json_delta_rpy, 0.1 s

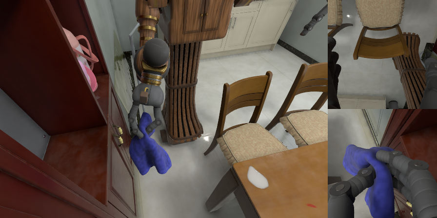R 635 -370 1123, 52 -34 -79, -30 -93 20, 6, tips 0 -12 145, 23 1 145, 0 12 148, -23 13 144. L 435 370 1269, 0 0 -100, 0 -100 0, 126, tips 0 76 145, 23 -74 147, 0 -74 147, -23 -74 147. Camera 924 -355 1524, -67 13 -74, 22 98 -3

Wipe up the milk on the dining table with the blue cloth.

{"right": {"position": {"x": 6.8, "y": 10.6, "z": 3.5}, "rotation": {"roll": 0.7, "pitch": 0.5, "yaw": 4.4}, "grip": 0.00}}
